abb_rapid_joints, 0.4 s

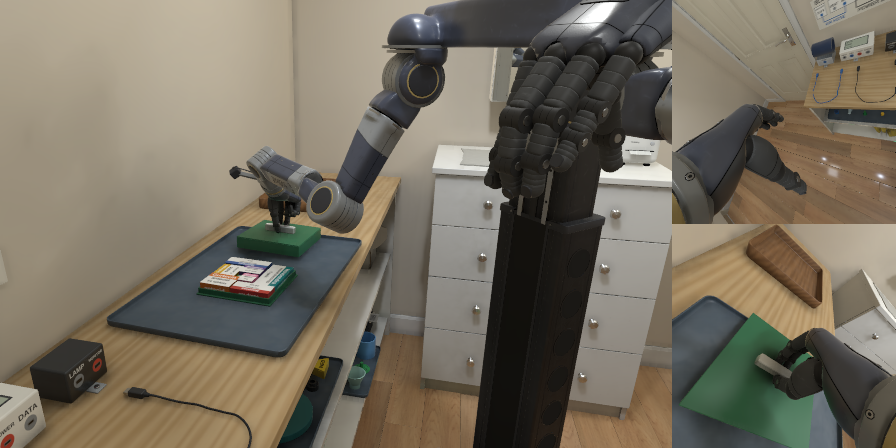R joints 14 34 67 80 -63 -75 61, 217 -616 63, 1 0 -100, -73 -68 0, 12, tips 15 32 124, 24 58 125, 7 58 125, -10 40 61, -21 40 55. L joints 89 90 -45 107 92 -98 17, 383 389 460, 0 0 -100, -100 0 0, 96, tips 15 12 123, 21 -106 124, 4 -106 125, -12 -107 122, -28 -104 102. Torso joints 663. Base. Camera 701 631 542, -44 -83 -33, -88 47 0
T_ROB_R: MoveAbsJ [14.3,34.5,66.9,79.7,-62.9,-74.6,61.0], vmax, fine, tool0;
T_ROB_R: g_MoveTo 11.6;
T_ROB_R: Set_thumb [15.2,31.5,124.1];
T_ROB_R: Set_index [23.9,58.0,125.3];
T_ROB_R: Set_middle [6.8,58.2,125.4];
T_ROB_R: Set_ring [-9.6,40.1,61.0];
T_ROB_R: Set_little [-20.8,39.9,54.7];
T_ROB_L: MoveAbsJ [89.1,89.5,-44.8,106.5,91.5,-98.2,17.0], vmax, fine, tool0;
T_ROB_L: g_MoveTo 96.0;
T_ROB_L: Set_thumb [15.1,12.0,123.1];
T_ROB_L: Set_index [21.1,-105.7,124.2];
T_ROB_L: Set_middle [4.0,-106.2,125.3];
T_ROB_L: Set_ring [-12.5,-106.9,121.5];
T_ROB_L: Set_little [-28.1,-104.4,102.2];
Set_torso [663.5];
Set_base [0.0,0.0,0.0];

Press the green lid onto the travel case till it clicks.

T_ROB_R: MoveAbsJ [14.0,37.6,66.6,83.9,-64.6,-77.7,56.6], vmax, fine, tool0;
T_ROB_R: g_MoveTo 0.0;
T_ROB_R: Set_thumb [16.1,43.3,120.7];
T_ROB_R: Set_index [22.8,52.2,123.5];
T_ROB_R: Set_middle [6.3,52.5,123.2];
T_ROB_R: Set_ring [-9.6,41.1,57.3];
T_ROB_R: Set_little [-21.1,41.0,52.1];
